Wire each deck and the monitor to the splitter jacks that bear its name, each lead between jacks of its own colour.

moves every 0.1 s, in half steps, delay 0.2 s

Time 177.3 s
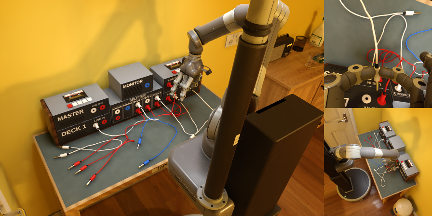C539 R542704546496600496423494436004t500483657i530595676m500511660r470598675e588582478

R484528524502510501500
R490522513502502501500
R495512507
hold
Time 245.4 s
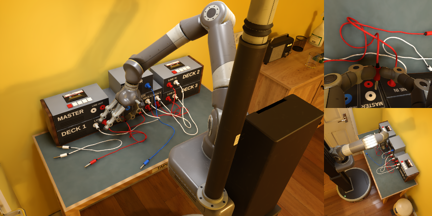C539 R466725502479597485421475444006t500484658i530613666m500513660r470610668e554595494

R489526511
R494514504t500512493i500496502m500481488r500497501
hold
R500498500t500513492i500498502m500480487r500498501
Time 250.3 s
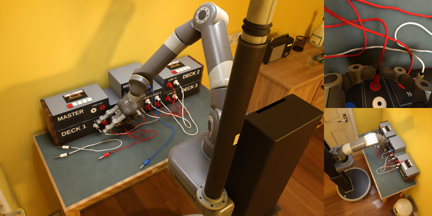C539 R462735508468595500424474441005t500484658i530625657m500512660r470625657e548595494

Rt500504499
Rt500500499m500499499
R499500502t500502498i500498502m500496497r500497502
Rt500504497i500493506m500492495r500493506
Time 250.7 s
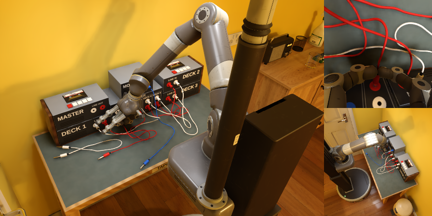C539 R462735508468595500424474441000t500487659i530625657m500510661r470625657e548595494

Rt500505497m500491495r500493506
R499500502i500493506r500492506
R497500503t500506497i500492506r500492506
R494500508i500492506r500492506
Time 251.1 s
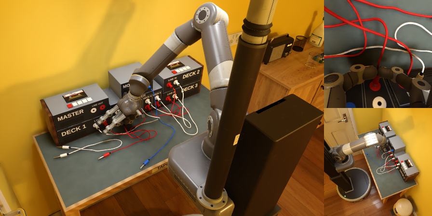C539 R462735508468595500424474441000t500486658i530618662m500509660r470618663e548595494

R491500516i500492506r500492505
R487498521i500492505r500492505
R486498524r500492505
R482498527i500497502r500492505
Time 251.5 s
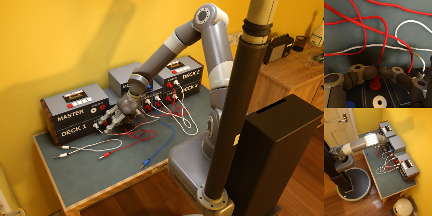C539 R461735509468595500423474441000t500487658i530610669m500510661r470608669e548597495

R480498533i500496502r500492505
R485502522i500495503r500494503
R489498517t500505497i500497502
R489500515i500497501
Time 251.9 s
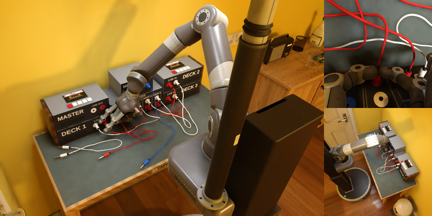C539 R460735511469595500423474441000t500487658i530604672m500510660r470600674e548598496

R494500510502498501500r500497501
R495500507i500499500
R497500503i500497501
R499500502i500496502
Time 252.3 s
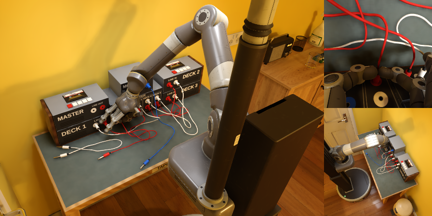C539 R460735511468595500424475441000t500487658i530600674m500510660r470596676e548598496

hold
Ri500496502
hold
Rt500504497i500499500m500492496
Rt500501499i500501500m500497499
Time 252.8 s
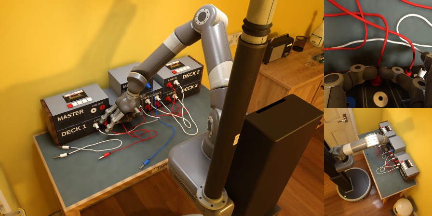C539 R460735511468595500424474441000t500487658i530595676m500510660r470595676e548598496

R500500500t500499500i500502499m500501500
R501500498t500498500m500502500
R503500497t500496500m500504500
R507490494t500494500i500504498m500507500r500504498
R511476494t500492500i500515491m500509500r500516492
R514458493500498500500i500517490r500517491
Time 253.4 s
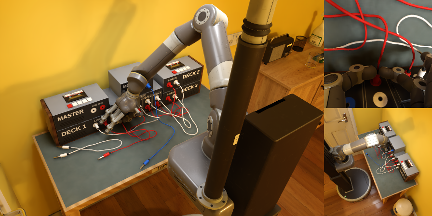C539 R461734511468595500424475440007t500483658i530597675m500513660r470595676e549597495

R515444491500496500500i500516490r500519487
R513428490501492498500i500514490r500515488
R513420484499482497500i500511491r500512490
R520436467498464495500i500508493r500508494
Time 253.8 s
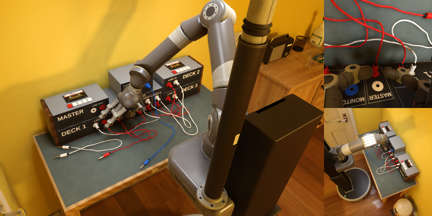C539 R464722509468595500426475438019t500478658i530616664m500520661r470616664e556589490

R530462452499446491500i500505496r500504497
R535494441500436489500
R537516437502432490500e517522518
R537526437502432490500
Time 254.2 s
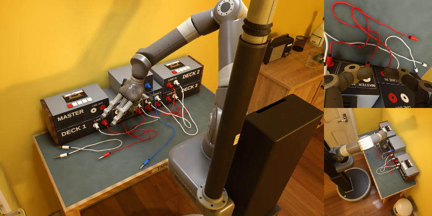C539 R470713499476597490452479415020t500477658i530625657m500520661r470624657e565588489

R537528437502432490500
R535528435506434492500
R535528435506434492500
R539528436507434492500
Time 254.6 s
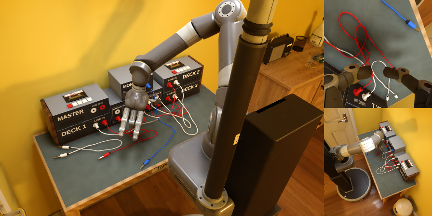C539 R479719485489598484500484401020t500477658i530625657m500520661r470624657e564590491

R538528438507434494500
R537528435508434497500
R537526437510436497500e468492493
R534524443508444497500
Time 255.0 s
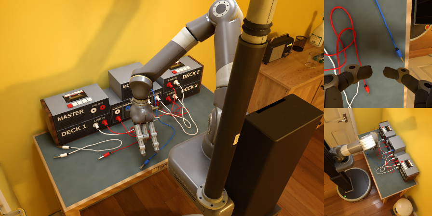C539 R487725470500599488549489414020t500477658i530625657m500520661r470624657e558589490

R529520451505452498500
R521514463504464500500
R514510476504476500500
R507506488503488499500
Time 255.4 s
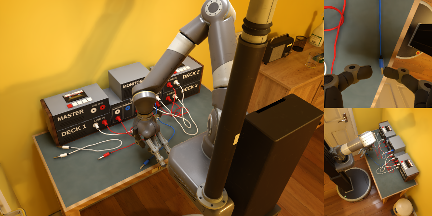C539 R494730460505600494578493437020t500477658i530625657m500520661r470624657e552587488

hold
hold
R500514500500500500500
R501532498500498500500
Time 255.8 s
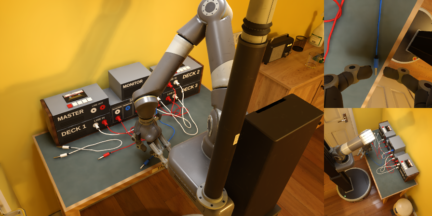C539 R495731458505600496581493442020t500477658i530625657m500520661r470624657e550587488

R501544498
R501548498500498500500e475538524
R501542498
R500534500
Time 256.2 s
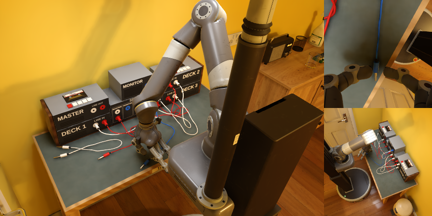C539 R495740458506600496582493443020t500477658i530625657m500520661r470624657e544593492

R500524500500500500500
R502516501
hold
hold
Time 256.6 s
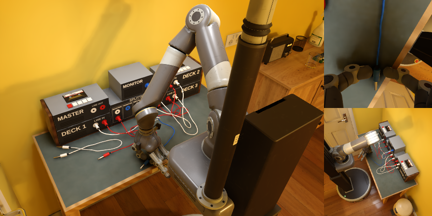C539 R495746458506600496582493443020t500477658i530625657m500520661r470624657e541598495

hold
R500500500t500505500m500494500
hold
Rt500505500
Rt500504500m500494500
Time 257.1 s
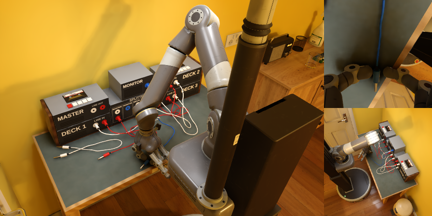C539 R495746458506600496582493443016t500479658i530625657m500518661r470624657e541598495

Rt500503500m500494500
Rt500499500m500499499
Rt500505496i500498502m500489493r500497503
Rt500512491i500494505m500479485r500493506
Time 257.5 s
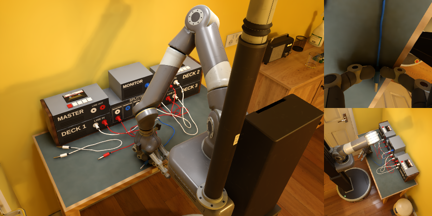C539 R495746458506600496582493443008t500482659i530625657m500513661r470624657e541598494

Rt500517488i500491508m500473480
Rt500516490i500492507m500476483r500492506
R500498500t500517490i500492506m500473482r500492506
R500494500i500492506r500492506
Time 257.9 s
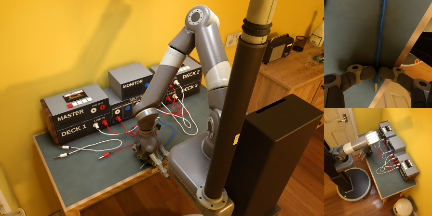C539 R495746458506600496582493443005t500483657i530618663m500512659r470618663e541598495

R500486500t500517490r500492505
R500476500i500498501r500492505
R498466504500504500500r500492505
R497458512500512500500r500492505
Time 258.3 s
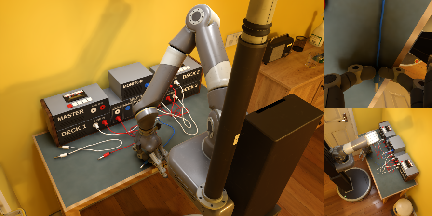C539 R495744458506600496582493443005t500483657i530609670m500512660r470609669e542595493

R493456523500526500500
R487460538501540503500e542480491
R484464550501550503500
R484466556502560501500
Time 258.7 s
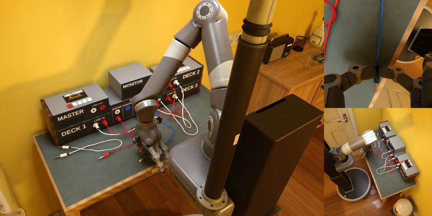C539 R494734462505600496573494431005t500484657i530603673m500512660r470600674e550589490

R480466559502564501500
R480466559502564501500
R482466560502564501500e521490491
R482466560502564501500
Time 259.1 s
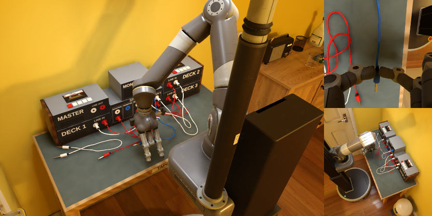C539 R490727474501600496534495406005t500484657i530603673m500512660r470600675e556585487

R480466559502562501500
R480466559503562499500
R480466559503564499500
R481466557503564499500
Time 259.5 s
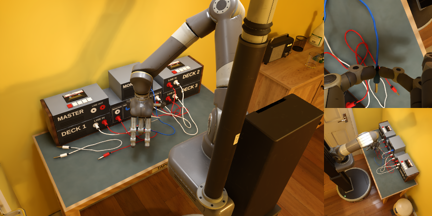C539 R486720486499600496492496400005t500484657i530603673m500512660r470600675e559584486

R480466559503564499500e493492491
R480468559503564499500e489496495
R482490555503558499500e481504505
R486532546503548499500e470524520
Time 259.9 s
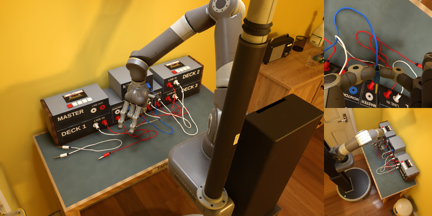C539 R481711501499600499439498421005t500483657i530603673m500512660r470600675e557581483

R486558535503534499500e466538529
R488562525503518499500
R491550518
R493534512502500501500
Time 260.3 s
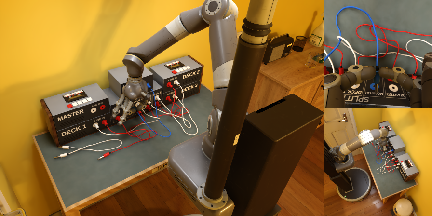C539 R478718510500600500417500445005t500483657i530603673m500512660r470600675e550588489

R494520508
hold
hold
hold
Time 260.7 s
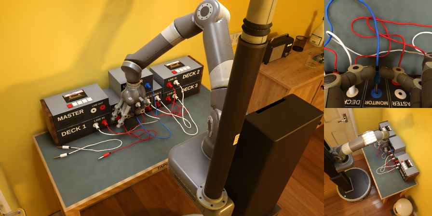C539 R476725513500600500416500446005t500483657i530603673m500512660r470600675e548591491

hold
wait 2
R500500500
R498504504496500498500
R496508505493500495500
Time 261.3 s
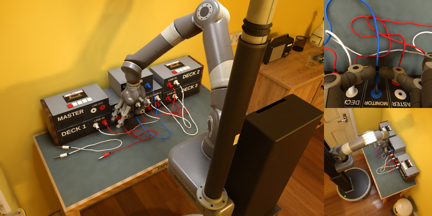C539 R476725513500600501416500446005t500483657i530603673m500511660r470600675e548591491

R495508507493500495500
R495504507
R494500508502500501500
R494498508507500505500
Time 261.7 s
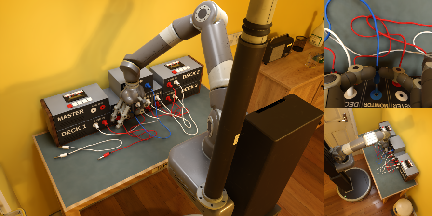C539 R475726514502600497416500446005t500483657i530603673m500511660r470600675e546595493

R494498508510500506500
R498496506512500507500
R495496507510500506500
R495496507
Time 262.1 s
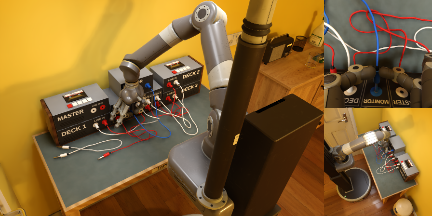C539 R474726515500600501416500446005t500484657i530603673m500512660r470600675e546593492

R494498508501500503500i500505497m500473479
R494498508
R496498509
hold
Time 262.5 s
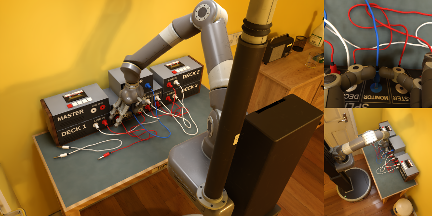C539 R473726517497600505416500446005t500484658i530604673m500512660r470600675e546592492

hold
hold
R499496502504498502500t500515491m500475482
R499496502506496502500t500507496m500487493
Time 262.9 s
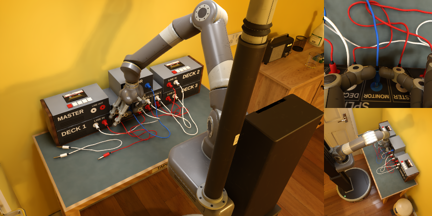C539 R473726518497600505416500446005t500484658i530608670m500512660r470600675e546592492

R498496504507494505500t500499500m500500501
R498498504508494506500t500498500m500502500
R499498502510492508500t500497500m500503500
R499500497510490508500t500496500m500504500
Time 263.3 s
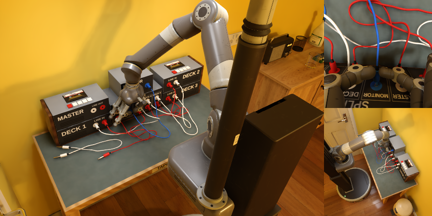C539 R473726518494599509418500443006t500483658i530608670m500512661r470600675e547590490

R503500493507494505500t500495500i500506496m500507499r500509494
R507500488t500497500i500507495r500514491
R510500487m500504499r500515490
R510500487i500511491m500501500r500516489
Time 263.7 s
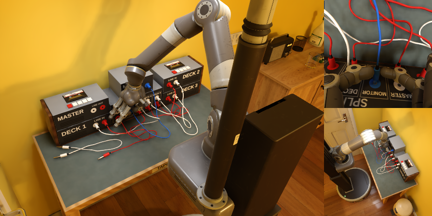C539 R473726517489598514421500439015t500479658i530610669m500517660r470603673e547587488

Rr500512490
R502500496i500509492r500509493
Ri500508493
Ri500505496r500505496
